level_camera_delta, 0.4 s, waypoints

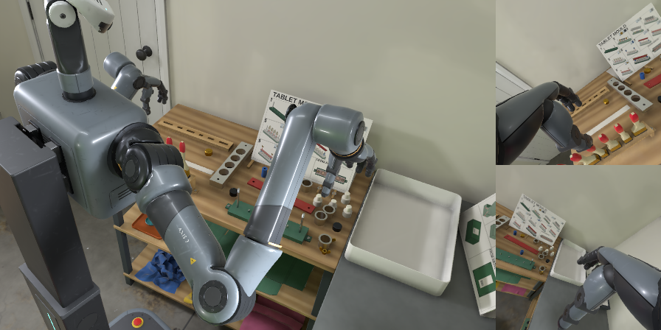R 245 617 694, 0 100 0, 66 0 75, 96, tips 17 -13 122, 29 106 123, 6 107 125, -18 107 121. L -264 823 1254, 8 100 2, -47 5 -88, 60, tips 17 -9 123, 27 -84 125, 6 -85 125, -13 -40 67. Base. Camera 1161, 4 65 76, 100 -7 0

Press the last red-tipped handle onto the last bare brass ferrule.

R499500501 L501495501499500501500t500500500i500500500m500500500r500500500 B500500500
